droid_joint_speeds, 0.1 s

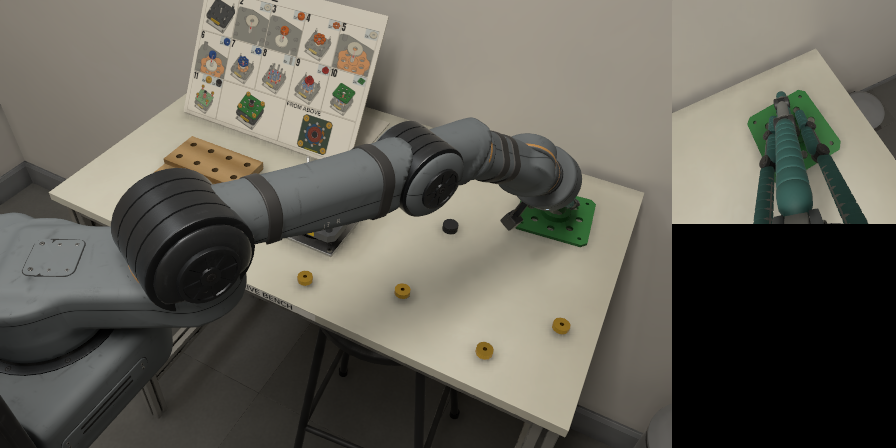R joints 59 -34 92 30 45 16 -90, 816 -400 44, 75 -16 -64, 13 -92 38, 37. Torso joints 844. Base. Camera -146 -461 781, 63 36 -69, 49 -87 0

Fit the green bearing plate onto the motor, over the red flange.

[-0.01, 0.06, -0.04, 0.09, -0.08, 0.09, 0.00, 0.71, 0.000, 0.000, 0.000, 0.00]
